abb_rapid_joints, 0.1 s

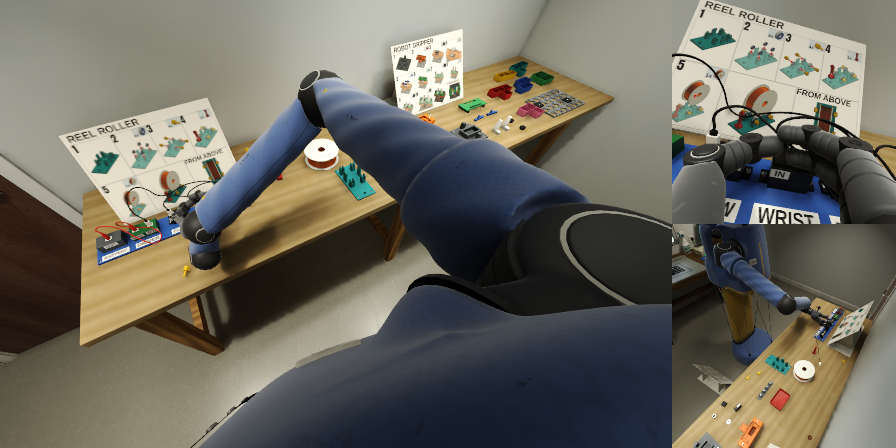R joints 81 10 -120 103 -39 -99 -121, 832 95 921, 99 -4 -13, -1 -98 17, 0, tips 0 -12 159, 15 2 158, -15 14 161. Torso joints 754. Base. Camera 119 -39 1559, 50 -29 -82, -50 -87 0
MoveAbsJ [80.8,9.8,-120.1,102.7,-39.4,-99.1,-120.7], vmax, fine, tool0;
g_MoveTo 0.0;
Set_thumb [0.0,-11.7,158.5];
Set_index [15.2,1.7,158.2];
Set_middle [-15.2,13.6,161.2];
Set_torso [754.5];
Set_base [0.0,0.0,0.0];

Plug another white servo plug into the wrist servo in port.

MoveAbsJ [81.6,9.0,-122.2,102.4,-39.3,-98.6,-119.0], vmax, fine, tool0;
Set_thumb [0.0,-3.9,153.4];
Set_index [15.2,-0.6,156.5];
Set_middle [-15.2,3.7,156.3];
